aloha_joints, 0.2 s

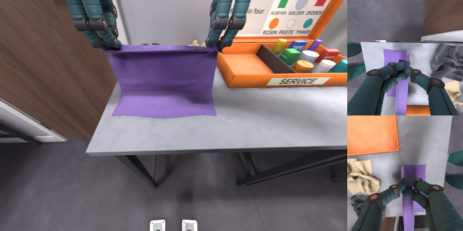R joints 105 47 -95 103 -79 71 74, 432 -80 127, 0 0 -100, -100 1 0, 0, tips 0 -8 145, 12 5 143, -12 0 140. L joints 109 52 -103 105 -76 66 68, 434 121 124, -1 0 -100, 100 -1 -1, 0, tips 0 8 144, 12 -6 144, -12 -2 141. Torso joints 485. Base. Head 0 52. Camera 183 0 214, 61 0 -79, 0 -100 0
[1.895, 0.915, -1.797, 1.830, -1.324, 1.146, 1.184, 0.00, 0.000, 0.008, 0.144, 0.012, -0.006, 0.144, -0.012, -0.002, 0.141, 1.828, 0.823, -1.660, 1.793, -1.383, 1.236, 1.293, 0.00, 0.000, -0.008, 0.145, 0.012, 0.005, 0.143, -0.012, 0.000, 0.140, 0.485, 0.000, 0.000, 0.000, -0.001, 0.909]

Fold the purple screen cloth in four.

[1.862, 0.883, -1.802, 1.766, -1.337, 1.132, 1.152, 0.00, 0.000, 0.002, 0.142, 0.012, 0.003, 0.139, -0.012, 0.002, 0.140, 1.799, 0.796, -1.669, 1.730, -1.399, 1.222, 1.256, 0.00, 0.000, -0.002, 0.142, 0.012, -0.002, 0.140, -0.012, -0.002, 0.140, 0.485, 0.000, 0.000, 0.000, -0.002, 0.909]
